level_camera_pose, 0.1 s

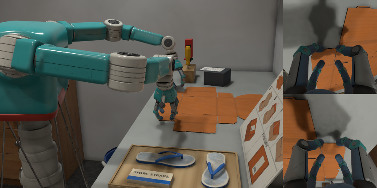R 78 415 1069, 6 95 29, -55 -21 81, 40, tips 0 -27 123, 27 0 123, 0 27 123, -27 0 123. L 167 411 1453, 18 95 -25, 83 -2 55, 39, tips 0 27 123, 26 0 123, 0 -26 123, -26 0 123. Base. Camera 447, -1 30 96, 100 4 0
R520604517506595529445479581040t500500500i500500500m500500500r500500500 L542603613518595475583498555039t500500500i500500500m500500500r500500500 B500500500

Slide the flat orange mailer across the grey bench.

R520608518506595529445479581040 L542607613519595475583498555040
